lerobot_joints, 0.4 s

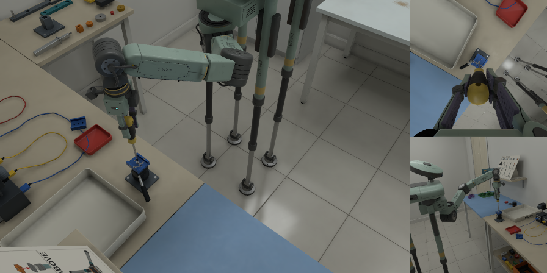R joints -53 111 72 77 72 112 25, 751 103 268, 0 0 -100, -83 -55 0, 31. Torso joints 612. Base. Camera 1116 716 1025, -48 -43 -76, -65 76 -1
{"j1.pos": -53.1, "j2.pos": 111.3, "j3.pos": 71.5, "j4.pos": 77.3, "j5.pos": 71.8, "j6.pos": 111.8, "j7.pos": 25.2, "grip.pos": 25, "t1.pos": 611.5, "forward.pos": 0.0, "left.pos": 0.0, "turn_left.pos": 0.0}

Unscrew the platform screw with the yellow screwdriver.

{"j1.pos": -52.6, "j2.pos": 110.7, "j3.pos": 70.9, "j4.pos": 77.2, "j5.pos": 72.6, "j6.pos": 112.4, "j7.pos": 78.3, "grip.pos": 0, "t1.pos": 611.1, "forward.pos": 0.0, "left.pos": -0.1, "turn_left.pos": 0.0}
